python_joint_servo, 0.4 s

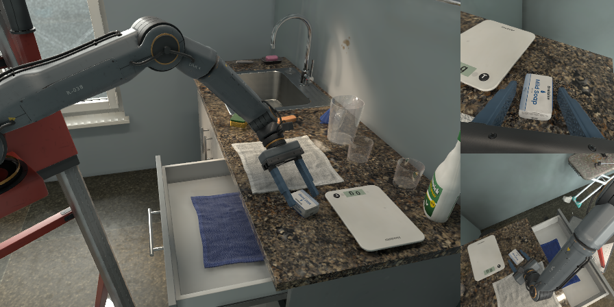R joints -74 68 69 -63 67 -48, 414 623 945, 78 -26 -57, -32 -95 -1, 75. Torso joints 780. Camera 764 -89 1596, -56 63 -55, 75 66 0
arm.servo_j([-1.291, 1.186, 1.203, -1.101, 1.168, -0.829])
arm.gripper.move(0.075)
torso.move(0.780)

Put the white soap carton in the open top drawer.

arm.servo_j([-1.281, 1.203, 1.195, -1.110, 1.156, -0.823])
arm.gripper.move(0.072)
